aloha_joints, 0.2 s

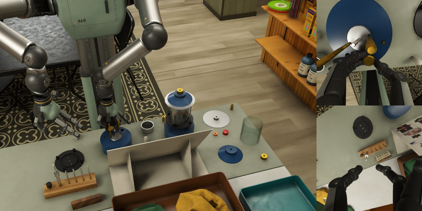R joints 112 35 -125 96 -67 16 79, 562 -240 310, 0 -1 -100, 35 94 -1, 32, tips 0 -26 145, 23 103 129, 0 24 146, -23 103 129. L joints 83 -1 -129 102 -52 -15 -90, 343 -15 82, 0 -1 -100, -19 -98 1, 23, tips 0 19 144, 23 -14 145, 0 -22 146, -23 -89 140. Torso joints 903. Base. Camera 1524 -75 1146, -75 19 -63, 26 96 -2
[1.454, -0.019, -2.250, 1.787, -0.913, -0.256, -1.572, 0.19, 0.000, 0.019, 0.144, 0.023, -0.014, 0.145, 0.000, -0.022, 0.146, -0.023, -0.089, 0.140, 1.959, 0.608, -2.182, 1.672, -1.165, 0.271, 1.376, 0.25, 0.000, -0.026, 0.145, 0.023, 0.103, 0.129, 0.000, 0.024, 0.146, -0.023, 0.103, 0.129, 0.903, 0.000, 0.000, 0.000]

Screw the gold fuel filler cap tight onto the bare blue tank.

[1.444, -0.008, -2.236, 1.783, -0.928, -0.261, -1.514, 0.19, 0.000, 0.020, 0.144, 0.023, -0.015, 0.145, 0.000, -0.023, 0.146, -0.023, -0.091, 0.139, 1.958, 0.606, -2.182, 1.670, -1.165, 0.272, 1.376, 0.25, 0.000, -0.025, 0.145, 0.023, 0.103, 0.129, 0.000, 0.024, 0.146, -0.023, 0.103, 0.129, 0.903, 0.000, 0.000, 0.001]
